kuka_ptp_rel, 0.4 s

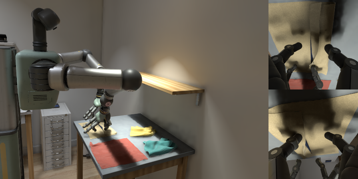R joints 93 24 -113 120 -47 -8 0, 384 29 27, -3 37 -93, -100 -1 2, 48, tips 0 -34 145, 23 103 129, 0 32 147, -23 101 130. L joints 103 38 -116 124 -65 0 -5, 409 145 52, -3 -7 -100, 100 1 -3, 48, tips 0 34 145, 23 -103 129, 0 -32 146, -23 -100 131. Torso joints 698. Base. Camera 72 -1086 560, 42 88 -22, 91 -42 7

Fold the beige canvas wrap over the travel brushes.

R: GRIP(48.1)
L: PTP_REL {A1 -2.13, A2 -1.01, A3 -0.29, A4 -0.60, A5 1.25, A6 -1.99, A7 0.18}
L: GRIP(49.0)
